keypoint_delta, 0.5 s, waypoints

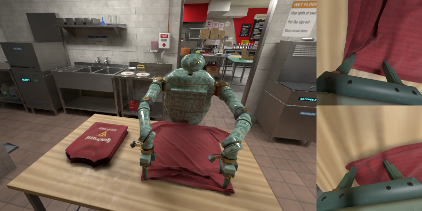R -48 650 549, 0 100 -7, 19 7 98, 78. L 344 651 497, 0 100 -5, 20 5 98, 78. Base. Camera 1467, 1 43 90, 100 -2 0

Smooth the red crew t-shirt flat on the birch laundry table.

R499503490495498482501501515 L499502491502503513496499483 B500500500
